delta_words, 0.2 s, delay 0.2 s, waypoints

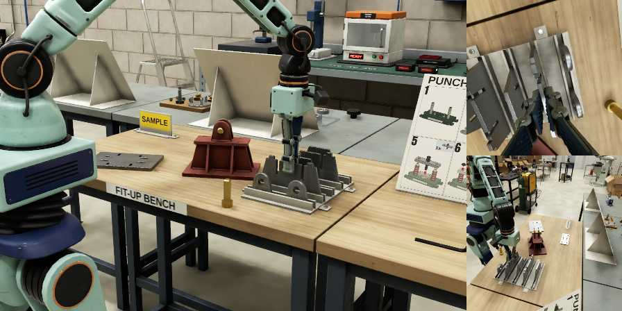R 134 389 1206, 0 100 0, -56 0 -83, 6. Base. Camera 470, 0 29 96, 100 -1 0

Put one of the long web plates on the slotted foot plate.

R up 10 tipaway 0 close 6 B500500500
